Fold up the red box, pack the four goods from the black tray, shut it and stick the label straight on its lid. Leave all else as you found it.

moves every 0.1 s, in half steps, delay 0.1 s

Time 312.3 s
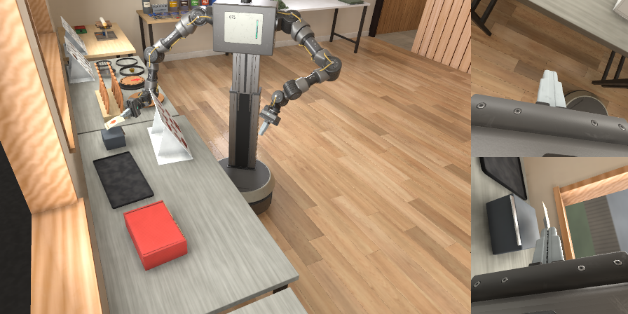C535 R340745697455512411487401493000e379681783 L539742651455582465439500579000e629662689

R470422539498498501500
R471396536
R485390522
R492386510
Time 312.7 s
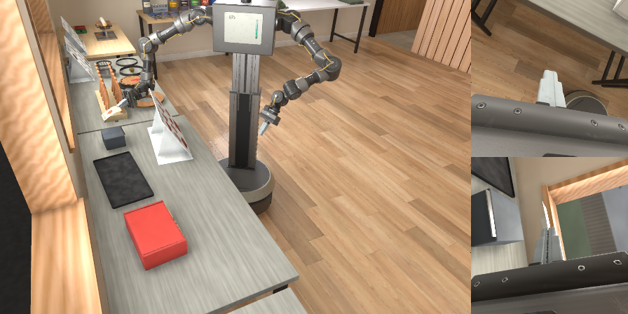C535 R336729703456512411488401493000e370668787 L539742651455582465439500579000e629662689

R494386506
R494384506
R494384509
R498386504498496501500
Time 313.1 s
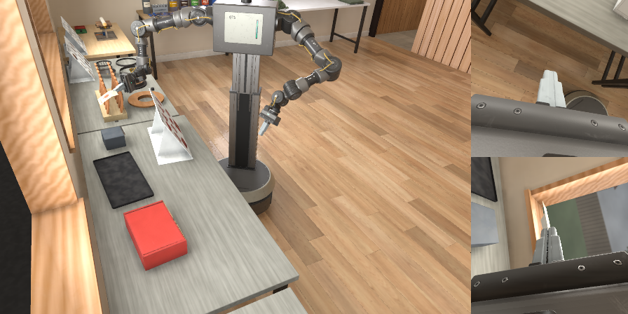C535 R335708705455512411488401493000e361645791 L539742651455582465439500579000e629662689

R507392496498490501500
R525414472498486501500
R545446449500484500500
R564476429499484498500
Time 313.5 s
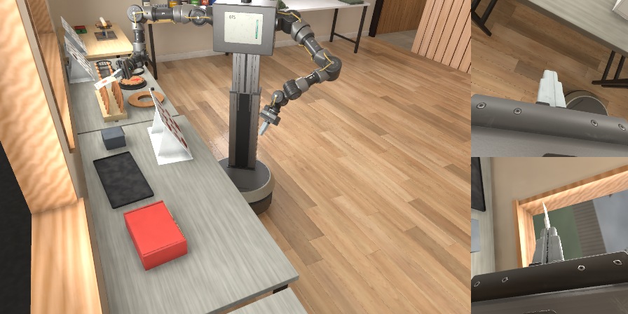C535 R338686702462511408489401493000e358625793 L539742651455582465439500579000e629662689

R573492418499484498500
R577500413500482500500
R579500412500482500500
R580500414500484500500
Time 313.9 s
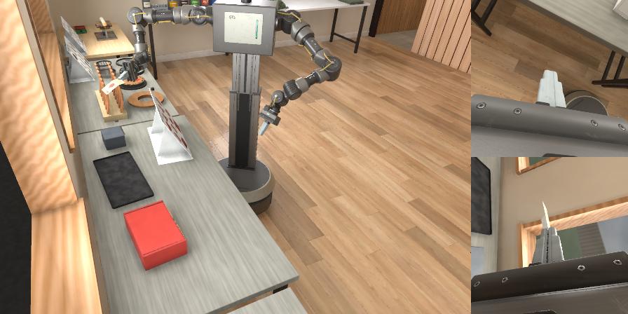C535 R353684685473511404489401492000e358629791 L539742651455582465439500579000e629662689

R581500416500484500500
R591500423500482500500
R597500436500482500500e510550460
R603500442500484500500
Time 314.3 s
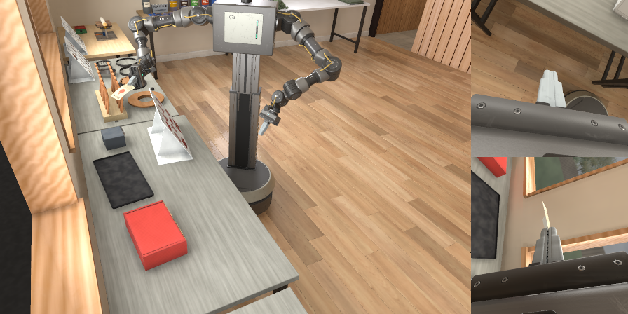C535 R368683670482511402490401491000e360641786 L539742651455582465439500579000e629662689

R603500442501484502500
R602500445503484501500
R604500444502482499500
R605500448500484500500
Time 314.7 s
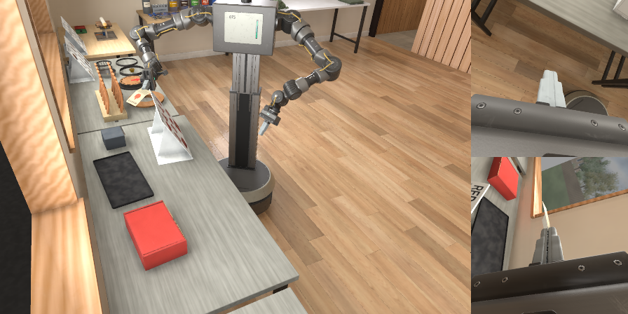C535 R392683656495511401492401489000e363652776 L539742651455582465439500579000e629662689

R606500454500484500500
R608500465500484500500e527542446
R612500474500484500500e530538447
R617498478500484500500
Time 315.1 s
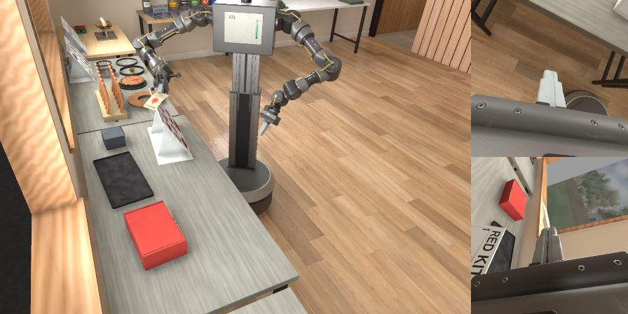C535 R411684648505511401493401488000e368662765 L539742651455582465439500579000e629662689

R618498480500482500500
R614502480500482500500
R614500480500484500500
R617502488500484500500
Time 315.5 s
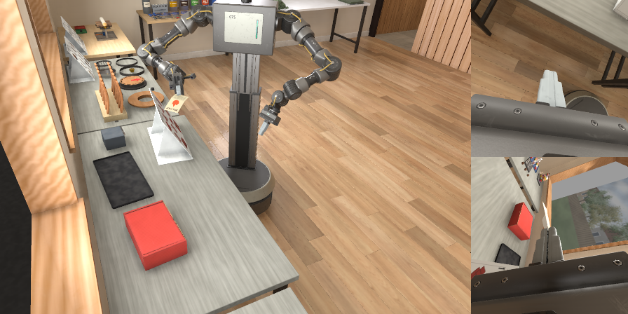C535 R435683643517511402494401488000e376671755 L539742651455582465439500579000e629662689

R617504500500484500500e549536454
R618504509500484500500
R615504515500484500500
R616506517500484500500
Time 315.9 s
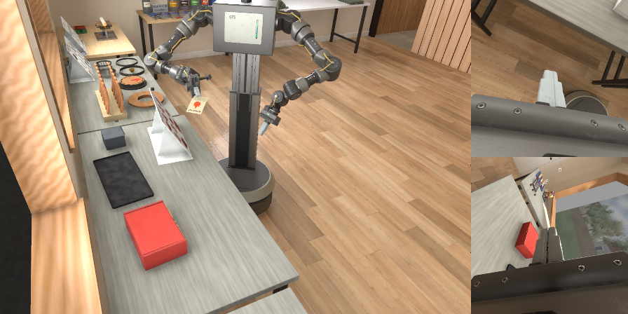C535 R460684642528511405496401487000e387680745 L539742651455582465439500579000e629662689

R615508518500484500500
R614506516500484500500e562532467
R608506515500484500500e559526466
R570504509500490500500e539514479
